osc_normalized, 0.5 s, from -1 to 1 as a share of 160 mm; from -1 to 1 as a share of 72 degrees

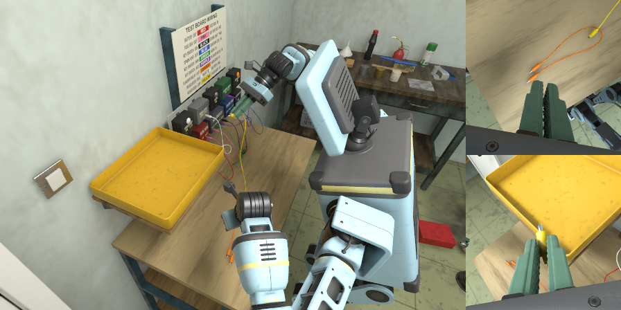R 487 38 482, 41 67 -62, 85 -52 0, 10. L 352 299 276, 34 -28 -90, -64 -77 0, 4. Base. Camera 143 738 981, 34 -67 -66, -89 -46 1

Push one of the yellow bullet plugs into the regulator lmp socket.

[0.378, -0.357, -0.560, -0.058, 0.073, -0.424, 1.00, 0.000, 0.000, 0.000, 0.000, 0.000, 0.000, 0.88, 0.000, 0.000, 0.000]
